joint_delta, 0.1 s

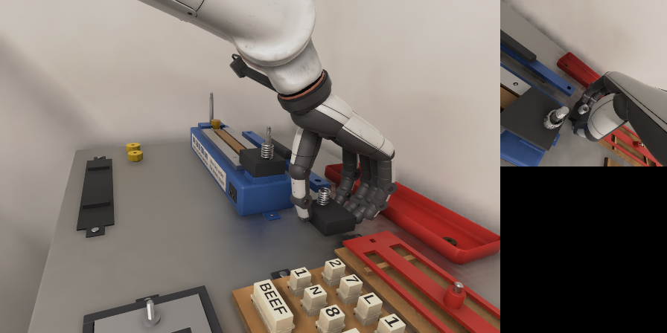R joints 20 11 98 -7 41 -15, 668 -193 23, 0 1 -100, 95 -30 0, 49, tips 22 31 177, 30 101 178, 5 101 178, -18 99 173, -39 99 155. Torso joints 326. Base. Camera 270 -430 266, 64 67 -38, 73 -68 5

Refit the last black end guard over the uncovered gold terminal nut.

R499493477487536494485t500518496i500489498m500495499r500498500l500500500 B500500500
